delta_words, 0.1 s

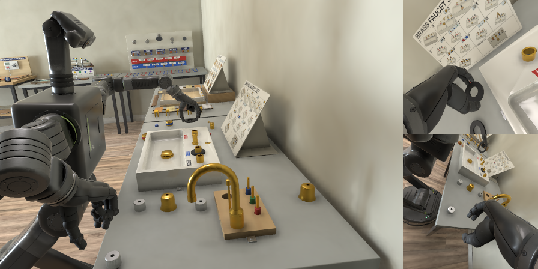R -229 340 453, 1 100 1, 30 -1 95, 42, tips 15 18 124, 24 76 125, 6 76 125, -10 40 66, -22 39 60. L -85 407 1419, 0 100 1, -100 0 -8, 51, tips 15 -12 125, 24 -78 125, 6 -78 125, -10 -42 56, -22 -41 52. Base. Camera 519, -2 33 94, 100 6 0

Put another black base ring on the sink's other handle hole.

R right 0 close 1t500500500i500499500m500500500r500500500l500500500 L right 8 up 13 near 55 cw 5 close 15t501490499i499505499m500505499r500500500l501501501
